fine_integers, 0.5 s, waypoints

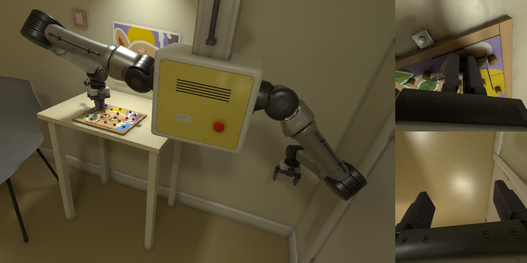R 325 -442 588, 0 0 -100, 0 -100 0, 94. L 285 567 789, 0 0 -100, 81 -59 0, 10. Base. Camera -719 -86 1340, 87 11 -49, 21 -97 14
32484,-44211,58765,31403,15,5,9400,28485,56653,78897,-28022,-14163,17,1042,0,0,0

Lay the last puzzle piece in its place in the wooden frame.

32479,-44206,58765,31404,15,4,9400,28442,56744,78597,-28025,-14165,5,2542,1,3,-1
